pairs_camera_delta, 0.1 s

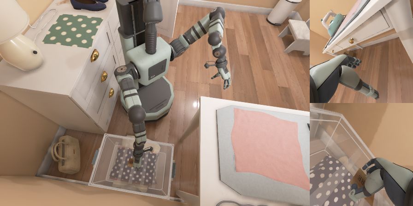R -111 436 1028, -3 46 89, -15 88 -46, 32, tips 14 10 94, 13 71 94, 5 38 54, -8 36 47. L 402 -128 905, -3 47 88, -66 -67 34, 81, tips 13 10 103, 18 -89 104, 3 -89 105, -11 -90 102. Camera 1419, 3 -46 -89

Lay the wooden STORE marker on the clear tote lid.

R: position x=+0 y=-1 z=-2 grip=+6 thumb thumb_x=-1 thumb_y=-6 thumb_z=+3 index index_x=+0 index_y=+5 index_z=+6 middle middle_x=+0 middle_y=-1 middle_z=+4 ring ring_x=+0 ring_y=-1 ring_z=+4 | L: position x=+0 y=+0 z=+0 rotation rx=+0.0 ry=+0.0 rz=+0.0
